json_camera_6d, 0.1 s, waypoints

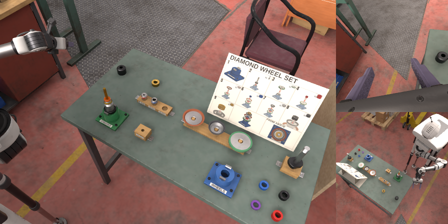R -481 -310 1185, 4 -22 98, 100 5 -3, 74. Base. Camera 1007, 0 -61 -79
{"arm": {"position": [-0.481, -0.310, 1.185], "rotation": [0.045, -0.975, -0.218, 0.998, 0.053, -0.032], "gripper": 0.074}, "base": [0.000, 0.000, 0.000]}

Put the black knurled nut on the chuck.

{"arm": {"position": [-0.477, -0.310, 1.189], "rotation": [0.024, -0.979, -0.204, 0.999, 0.030, -0.026], "gripper": 0.074}, "base": [0.000, 0.001, 0.000]}
